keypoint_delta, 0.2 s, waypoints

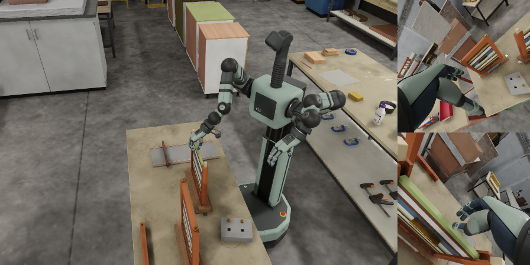R 1 1100 1299, -3 100 -1, -96 -3 -27, 14, tips 14 25 105, 21 52 106, 6 51 106, -9 36 47. L 341 846 945, 0 100 0, 92 0 39, 81, tips 13 10 103, 18 -89 104, 3 -89 105, -11 -90 102. Base. Camera 1422, 1 61 79, 100 -2 0

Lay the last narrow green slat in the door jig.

R460507524506500499497500496t500500500i500501500m500501500r500499504 L498500500 B500500500
